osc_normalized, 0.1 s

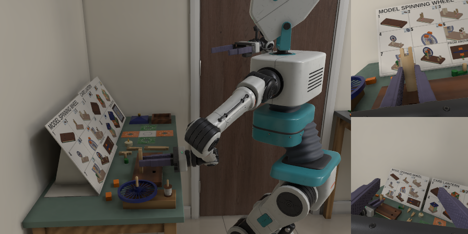R 361 -23 1191, 41 91 -7, 91 -41 -2, 128. L 384 490 828, 75 65 -4, 66 -76 0, 23. Base. Camera -414 1242 1354, 61 -73 -31, -77 -64 -2

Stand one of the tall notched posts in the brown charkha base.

[0.000, 0.000, 0.000, 0.000, 0.000, 0.000, -1.00, 0.000, 0.000, 0.000, 0.000, 0.000, 0.000, 0.41, 0.000, 0.000, 0.000]
